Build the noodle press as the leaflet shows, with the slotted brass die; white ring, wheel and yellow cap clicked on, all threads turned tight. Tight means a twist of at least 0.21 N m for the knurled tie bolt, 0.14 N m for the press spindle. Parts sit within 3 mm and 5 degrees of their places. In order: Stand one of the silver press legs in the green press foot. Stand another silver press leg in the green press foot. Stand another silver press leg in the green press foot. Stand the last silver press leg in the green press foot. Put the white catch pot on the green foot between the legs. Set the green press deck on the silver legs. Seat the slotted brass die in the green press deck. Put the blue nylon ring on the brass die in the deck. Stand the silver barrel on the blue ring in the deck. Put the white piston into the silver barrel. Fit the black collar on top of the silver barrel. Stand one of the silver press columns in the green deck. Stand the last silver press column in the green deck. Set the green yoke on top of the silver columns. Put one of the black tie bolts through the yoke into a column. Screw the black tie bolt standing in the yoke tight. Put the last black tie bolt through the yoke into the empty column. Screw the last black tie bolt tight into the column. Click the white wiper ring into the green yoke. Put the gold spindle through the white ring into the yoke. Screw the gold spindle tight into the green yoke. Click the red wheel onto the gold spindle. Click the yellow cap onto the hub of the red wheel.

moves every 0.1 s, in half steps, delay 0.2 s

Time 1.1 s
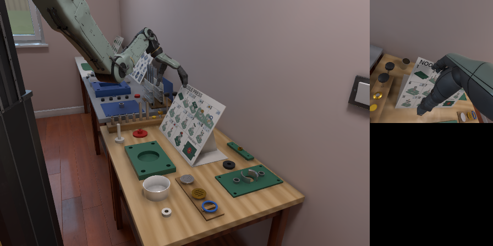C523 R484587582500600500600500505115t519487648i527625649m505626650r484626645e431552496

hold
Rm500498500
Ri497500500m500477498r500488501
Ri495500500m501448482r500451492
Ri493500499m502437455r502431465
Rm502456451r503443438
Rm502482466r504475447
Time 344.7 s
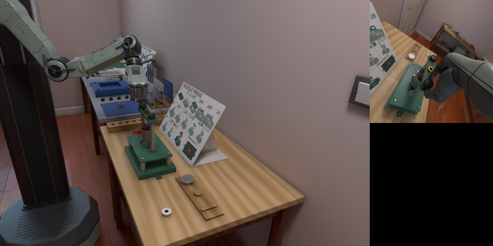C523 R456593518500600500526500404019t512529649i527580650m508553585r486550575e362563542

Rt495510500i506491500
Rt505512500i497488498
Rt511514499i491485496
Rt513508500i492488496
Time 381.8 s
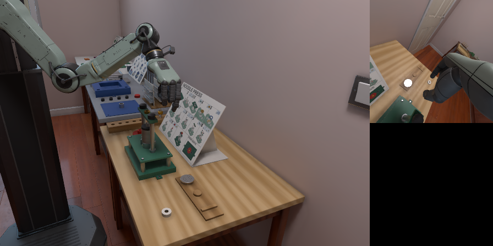C523 R487578477500600500555500416027t519524649i519588650m508553590r486548580e391561496

hold
hold
hold
R499514490500496500500
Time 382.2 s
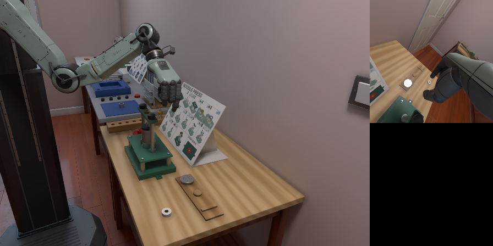C523 R487578476500600500555500416027t519524649i519588650m508553590r486548580e391561496

R501532474500494500500
R500550458500490500500
R501562445500486500500
R498572440500484498500
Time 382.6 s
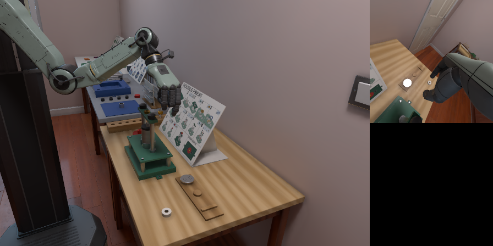C523 R487585471499600500559500419027t519524649i519588650m508553590r486548580e388563493

R500576437500482498500
R500578437500482498500
R499576436500484498500
R499576434500484498500
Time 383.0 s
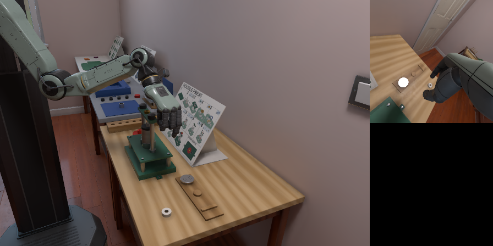C523 R487601458499600500569501427027t519524649i519588650m508553590r486548580e381566487

R499574432500482498500
R499572430500482498500
R498570428500482498500
R500570427500482498500
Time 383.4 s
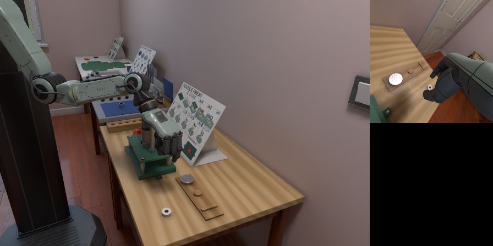C523 R487618443499600500578501437027t519524649i519588650m508553590r486548580e378567480

R500570427499484496500
R501570431499484496500
R500572439500484498500
R500566458498488498500
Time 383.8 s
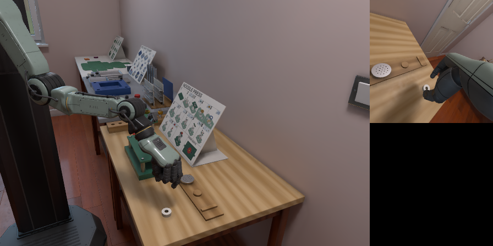C523 R487633428499600501585501448027t519524649i519588650m508553590r486548580e381565472

R499556476498492498500
R499534490
R500514498500498498500
hold
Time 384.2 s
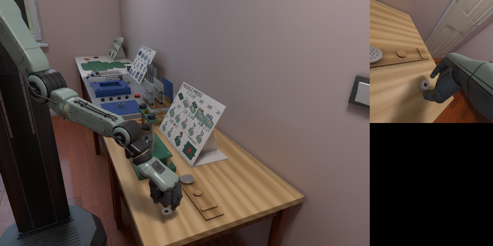C523 R487645421500600500589500454027t519524649i519588650m508553590r486548580e385561467

R500502500
hold
hold
hold
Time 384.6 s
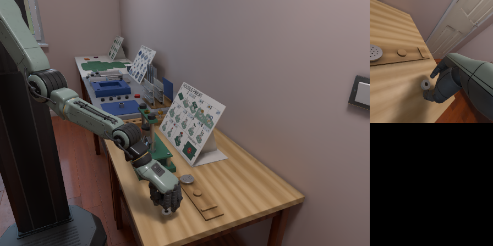C523 R487646421500600500589500454027t519524649i519588650m508553590r486548580e385561467

R506510497
R510520497
R508524497500502500500
R502524498
R500514500
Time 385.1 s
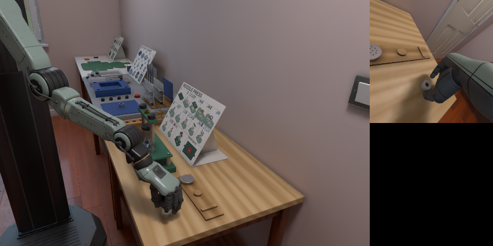C523 R488649421500600500589500454027t519524649i519588650m508553590r486548580e389558465

hold
hold
hold
Rt500502500i500499500
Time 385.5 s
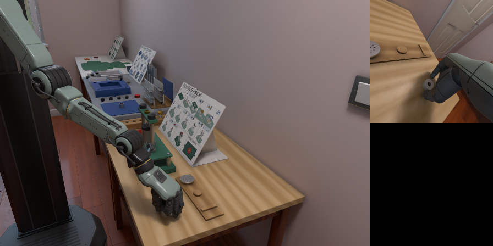C523 R488652421500600500589500454027t519524649i519588650m508553590r486548580e390557465

Rt500505500i500496500
hold
Rt500505500i500496500
Rt500505500i500496500
Ri500496500
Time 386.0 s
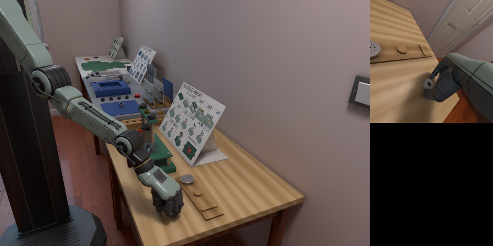C523 R488652421500600500589500454021t519529649i520585650m508553590r486548580e390557465

Rt500505500i500496500
Rt500505500i500496500
Rt500505500i501496500
Rt500503499i500497499
Rt501508497i501493498m500500497r500500497
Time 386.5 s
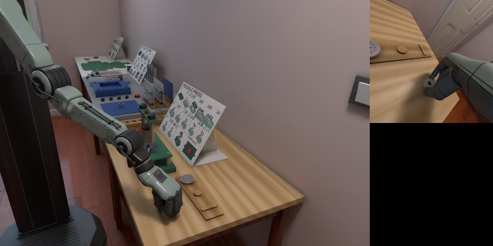C523 R488651421500600500589500454014t519534649i520581650m508553590r486548580e390557465

Rt501512496i501488497m500499496r500500496
R500498500t501512497m500500496
R500480500500498500500m500500496r500500497
R500460500500496500500i502489497m500500496r500500497
R498438502500494500500m500500496r500500497
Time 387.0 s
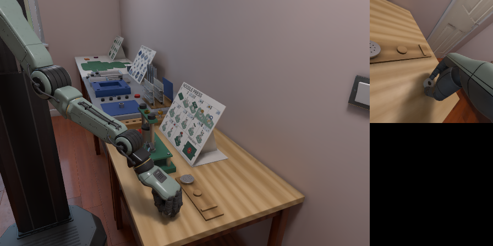C523 R488650421500600500589500454012t520535648i520580650m508553585r486548575e389558465

R499424504500492500500m500500496r500501497
R497412508500490500500m500500496r500501497
R496402515500488500500
R493400523502488502500m500501497r500501497
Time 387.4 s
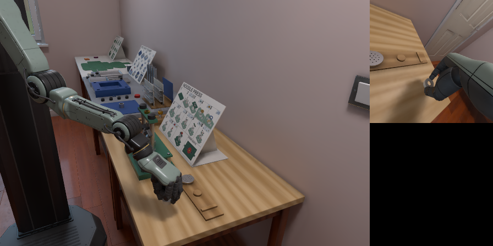C523 R488634422501600499591499459012t520535648i521580650m508553579r486549571e382563468

R490402532502488502500
R488408544500488502500
R483416557500486502500m500501499r500502499
R479428571502486502500
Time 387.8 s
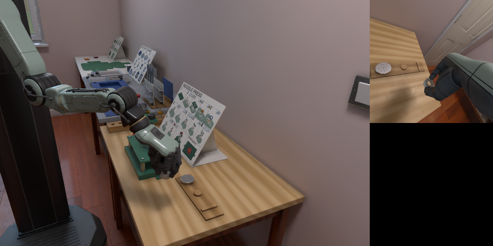C523 R486612429501600499595499468013t520535648i521580650m508554577r486550568e378566471

R475442582502488502500
R473452588502488502500
R472458593500488502500
R472460593500488502500
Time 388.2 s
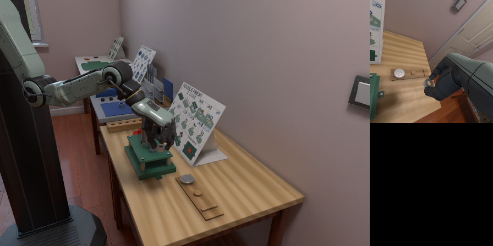C523 R480598446501600499597499477013t520535648i521580650m508555576r486552568e373569477

R472460595502486502500
R472462595502486502500
R472462593502488502500
R472460593502488502500
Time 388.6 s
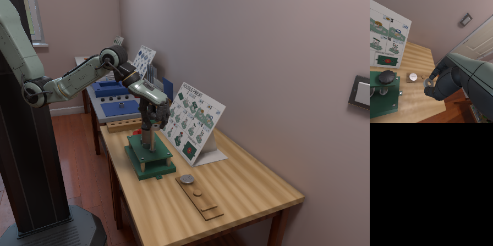C523 R474590467501600499599499487013t520535648i521580650m508555576r486552568e368572484

R472460595502488502500
R473466596502488502500
R473472596500486502500
R475490586500488502500
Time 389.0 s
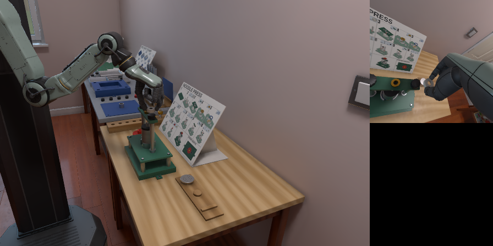C523 R468581487501600500600499495013t520535648i521580649m508555576r486552568e366573490

R480512573502490502500
R486536548502492502500
R493550523502494502500
R497542508502496500500
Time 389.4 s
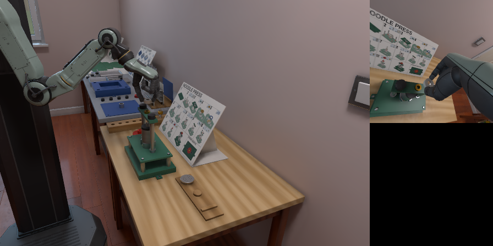C523 R464583503500600499600500503013t520535648i521580649m508555576r486552568e362574494

R498522502
R500508500
hold
hold
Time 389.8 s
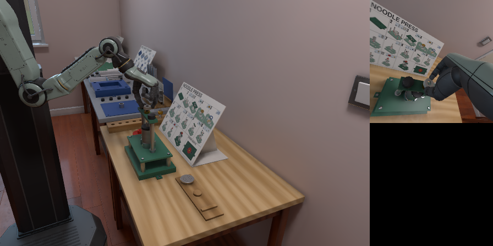C523 R463589504500600500600500505013t520535648i521580649m508555576r486552568e359575494

hold
R498502500
R496508501
R496510501
R498510500
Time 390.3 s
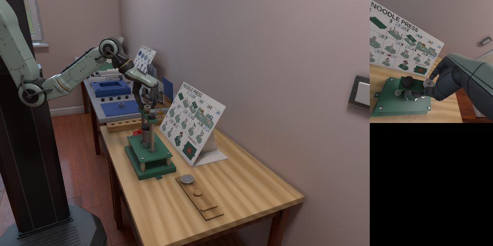C523 R463590504500600500600500505013t520535648i521580649m508555576r486552568e358575494

R500510500500500498500t502512497
R500510500
R500512500
R500510500
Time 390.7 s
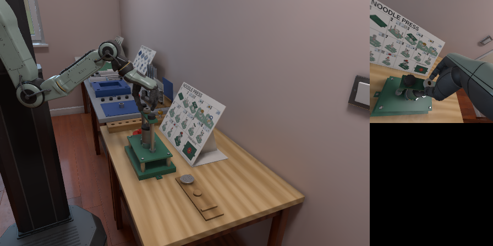C523 R463592504501600500600499505013t520535648i521580649m508555576r486552568e356576494

hold
hold
R500506500t502515496i502486496m500499500r500499500
R500510500t503525492i503476493m500499501r500499501
R500514500t504531489i505471490
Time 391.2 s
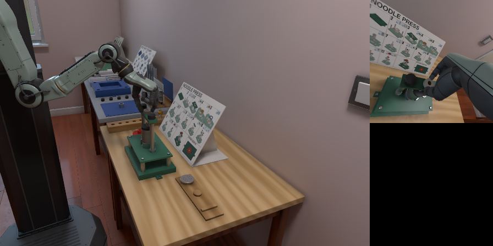C523 R463593504501600500600499505013t520535648i521579649m508555576r486552568e356576494

R500520500t504532488r500500499
R500524500i505471489m500500499
R500528500t504531489
R500528500
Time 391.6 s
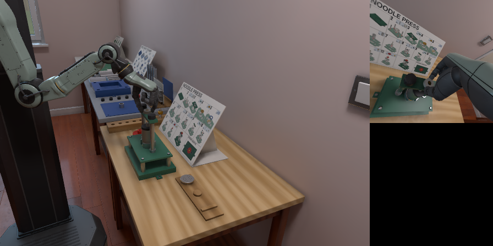C523 R463594504502600500600498505012t520535648i522579650m508554577r486551568e355576494

R500524500t503532488i504470489
hold
R500522500
R500514500
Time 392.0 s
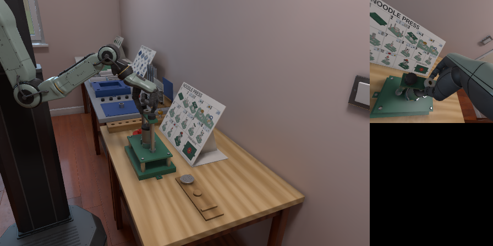C523 R463595504503600500600497505012t519535648i521579649m508554576r486551567e355576494

R500504500
R500496500
R500490500
hold
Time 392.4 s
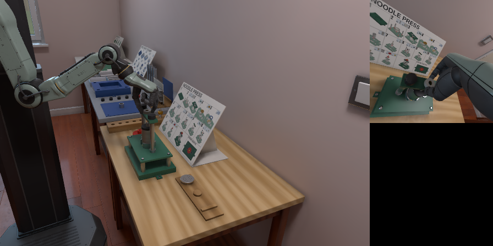C523 R463594504501600500600499505012t519535648i521579649m508554576r486551567e355576494

hold
hold
R498500500
hold
hold
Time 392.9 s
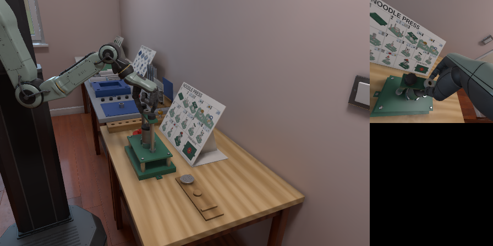C523 R463594504501600500600499505012t519535648i521579650m508554576r486551567e356576494

hold
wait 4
R500496500t503523493i503478493
R500492498500498500500t501507499i501494499
R500490498t500499500i500501500
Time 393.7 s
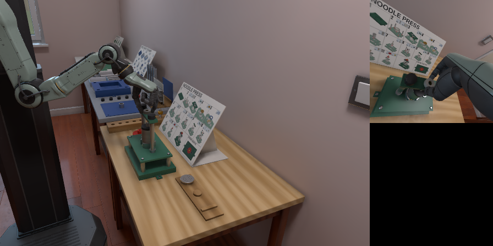C523 R463594504501600500600499505013t519535648i521579650m508554576r486551567e355576494

R500486500500502500500
R500474502
R499462506500498502500t500499500i500501500
R501456526498496502500t500494500i499505500m500499506r500498505
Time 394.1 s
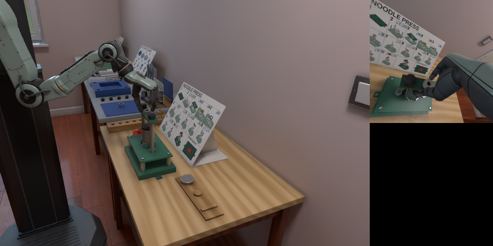C523 R463591504502600500600498505014t519534648i521580650m508554576r486551567e357576494

R503458552498494500500t500492500i499507500m500499507r500499506
R503476580500492500500m500500507r500499506
R503496600500492502500t501497500i500502500m500500507r500499507
R502512607500492502500m500500506r500499506
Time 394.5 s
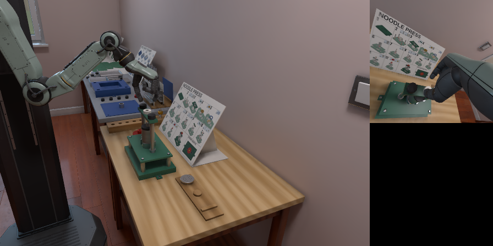C523 R463583515501600500600499509024t519526648i520587650m508553582r486550573e363574497

R504520606502490500500m500499504
R504526606502490500500m500500502r500500502
R504528606502492500500
R504528606502492500500m500501501
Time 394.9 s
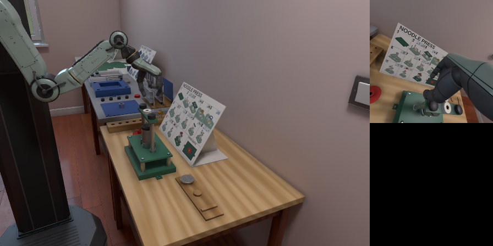C523 R464587539500600499599500516025t519526648i520587650m508552588r487549579e365573504

R504528604502490500500
R504528606502490498500
R504528604502492498500
R504526604502492500500
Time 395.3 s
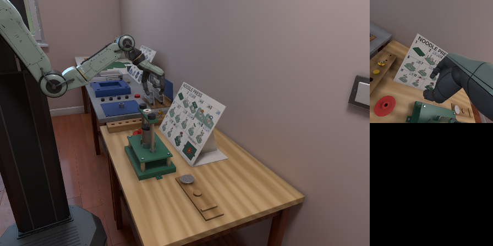C523 R466593562500600499597500522025t519526648i520587650m508553589r487549579e369570513

R504528606502490500500
R504532604502490498500
R504534602502492498500
R503542598502492500500
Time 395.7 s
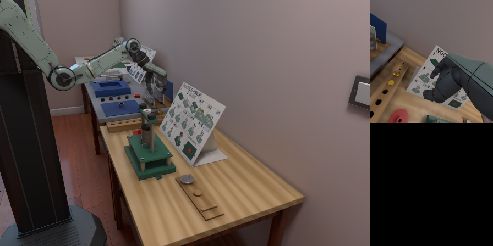C523 R467600586500600499596500529025t519526648i520587650m508553589r487549579e373565523

R504554592502492500500
R504570574502492498500
R504580558504492497500
R503578534504492499500
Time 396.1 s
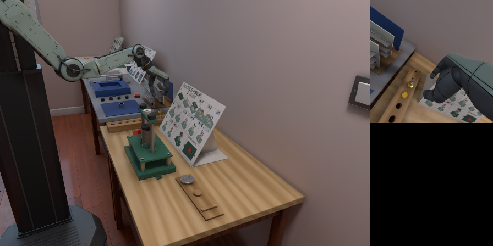C523 R467611606500600498594501535025t519526648i520587650m508553589r487549579e378559534

R502568512
R502546500502498498500
R502520498
R502506498
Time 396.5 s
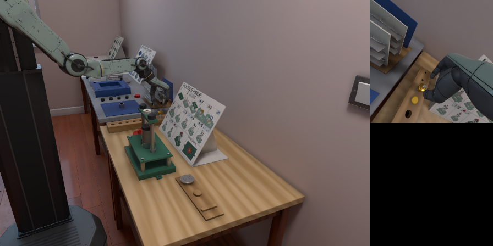C523 R468626611500600499592501539025t519526648i520587650m508553589r487549579e380556537

hold
hold
hold
R502512498
R502526500502500500500
